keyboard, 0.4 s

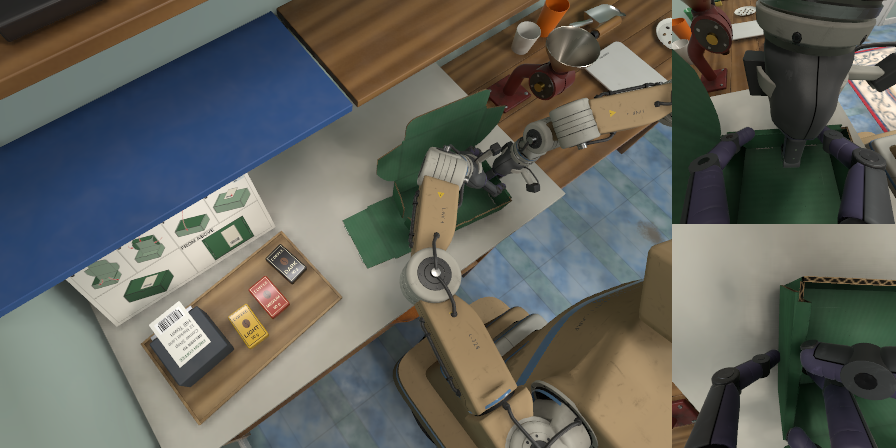R 381 996 524, -19 98 7, -89 -14 -43, 6, tips 0 -12 145, 0 11 146. L 370 938 519, 69 65 32, 41 2 -91, 70, tips 0 44 146, 0 -43 147. Base. Camera 1874, 0 93 38, 100 0 0

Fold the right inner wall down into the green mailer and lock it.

R> x6 index 0 2 1 L> f2 z2
